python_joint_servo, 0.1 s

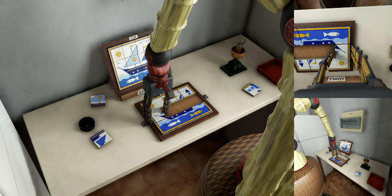R joints -10 17 42 101 0 20 6, 488 83 853, 0 0 -100, -7 100 0, 62. Torso joints 283. Camera -139 424 1663, 63 -30 -72, -43 -90 0
arm.servo_j([-0.178, 0.301, 0.728, 1.764, -0.002, 0.341, 0.111])
arm.gripper.move(0.062)
torso.move(0.283)

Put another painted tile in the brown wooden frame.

arm.servo_j([-0.179, 0.289, 0.723, 1.770, -0.009, 0.351, 0.119])
